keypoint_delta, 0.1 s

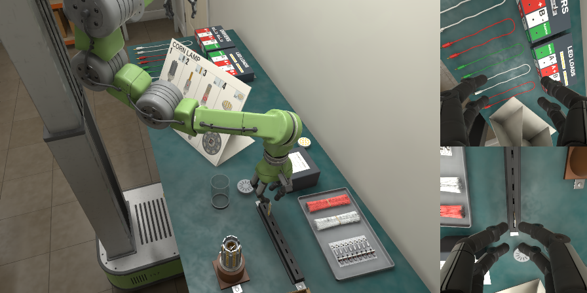R 132 766 554, 0 100 0, -95 0 -31, 14, tips 18 -15 147, 18 15 147, -18 15 147, -18 -15 147. L -166 617 1378, 9 99 -4, 99 -10 -8, 80, tips 18 48 147, 18 -48 147, -18 -48 147, -18 48 147. Base. Camera 1656, -1 72 69, 100 1 0

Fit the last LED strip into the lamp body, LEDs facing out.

R500503499495499499504499502t500500500i500501500m500500500r500500500 L500500500505500500496500500t500500500i500499500m500499500r500501500 B500500500
